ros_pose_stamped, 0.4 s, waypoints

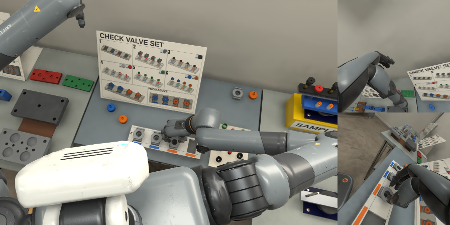R 343 -163 69, -1 0 -100, 41 91 0, 25, tips 17 26 124, 25 67 125, 6 67 125, -13 40 67. L 624 47 506, 0 0 -100, -100 0 0, 96, tips 17 13 122, 29 -106 123, 6 -107 125, -18 -107 121. Camera 24 -73 1032, 41 -9 -91, -21 -98 0
right_pose: {position: {x: 0.3431, y: -0.1629, z: 0.0687}, orientation: {x: -0.211, y: -0.977, z: 0.000, w: 0.004}}
right_gripper: {position: 0.0249}
right_thumb: {thumb_x: 0.0168, thumb_y: 0.0257, thumb_z: 0.1239}
right_index: {index_x: 0.0254, index_y: 0.0673, index_z: 0.1247}
right_middle: {middle_x: 0.0056, middle_y: 0.0669, middle_z: 0.1247}
right_ring: {ring_x: -0.0131, ring_y: 0.0402, ring_z: 0.0671}
left_pose: {position: {x: 0.6242, y: 0.0472, z: 0.5060}, orientation: {x: 0.707, y: -0.707, z: 0.000, w: 0.000}}
left_gripper: {position: 0.0960}
left_thumb: {thumb_x: 0.0169, thumb_y: 0.0126, thumb_z: 0.1220}
left_index: {index_x: 0.0291, index_y: -0.1060, index_z: 0.1235}
left_middle: {middle_x: 0.0056, middle_y: -0.1069, middle_z: 0.1246}
left_ring: {ring_x: -0.0180, ring_y: -0.1070, ring_z: 0.1210}

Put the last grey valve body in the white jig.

right_pose: {position: {x: 0.3506, y: -0.1745, z: 0.0689}, orientation: {x: -0.215, y: -0.977, z: 0.001, w: 0.003}}
right_gripper: {position: 0.0302}
right_thumb: {thumb_x: 0.0168, thumb_y: 0.0207, thumb_z: 0.1239}
right_index: {index_x: 0.0264, index_y: 0.0723, index_z: 0.1248}
right_middle: {middle_x: 0.0056, middle_y: 0.0729, middle_z: 0.1247}
right_ring: {ring_x: -0.0131, ring_y: 0.0404, ring_z: 0.0675}
left_pose: {position: {x: 0.6245, y: 0.0471, z: 0.5061}, orientation: {x: 0.707, y: -0.707, z: 0.000, w: 0.000}}
